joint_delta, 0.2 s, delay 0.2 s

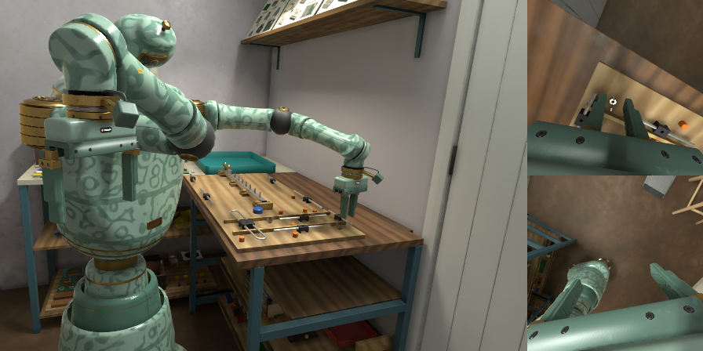R joints 97 -24 59 114 8 163 15, 412 -390 271, 0 0 -100, 0 -100 0, 110. L joints 102 44 -105 63 124 -93 20, 615 373 77, 0 0 -100, -45 -89 0, 28. Torso joints 249. Base. Camera 837 -732 440, -42 88 -23, 90 44 6

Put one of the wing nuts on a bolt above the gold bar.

R500500500499500500500500 L479538498555466535500500 B500500500
